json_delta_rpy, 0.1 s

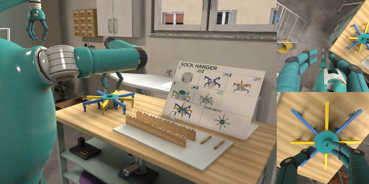R 512 -266 124, 0 2 -100, -3 100 2, 44, tips 0 -31 146, 12 30 147, -12 30 146. L 491 128 387, 0 0 -100, 0 -100 0, 30, tips 0 24 146, 12 -23 147, -12 -23 147. Base. Camera -675 -609 453, 95 15 -28, 16 -99 0

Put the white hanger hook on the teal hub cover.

{"right": {"position": {"x": -12.1, "y": -17.3, "z": 0.9}, "rotation": {"roll": -0.2, "pitch": -0.2, "yaw": 8.0}, "grip": 0.38, "thumb": {"thumb_x": 0.0, "thumb_y": -1.0, "thumb_z": 0.1}}, "left": {"grip": 0.23}}
